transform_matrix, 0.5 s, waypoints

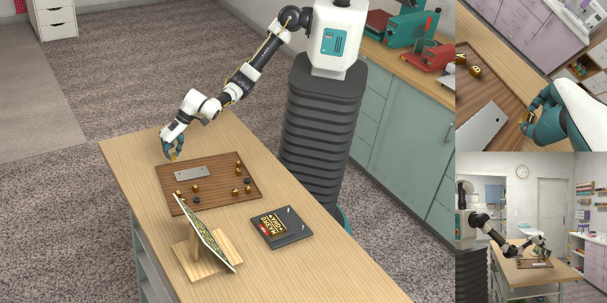R 539 -492 86, 1 1 -100, 78 -62 0, 7, tips 15 32 124, 15 62 125, 7 45 63, -10 43 56, -22 42 51. Base. Camera 1850 62 1204, -77 -20 -61, -28 96 4
matrix: 0.624 0.782 0.006 0.539 0.782 -0.624 0.006 -0.492 0.008 0.001 -1.000 0.086; gripper: 0.007; thumb: 0.015 0.032 0.124; index: 0.015 0.062 0.125; middle: 0.007 0.045 0.063; ring: -0.010 0.043 0.056; little: -0.022 0.042 0.051
base: 0.000 0.000 0.000

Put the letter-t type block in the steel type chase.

matrix: 0.945 0.326 0.001 0.518 0.326 -0.945 0.004 -0.382 0.002 -0.003 -1.000 0.089; gripper: 0.000; thumb: 0.018 0.057 0.113; index: 0.020 0.037 0.114; ring: -0.010 0.044 0.055; little: -0.021 0.041 0.051
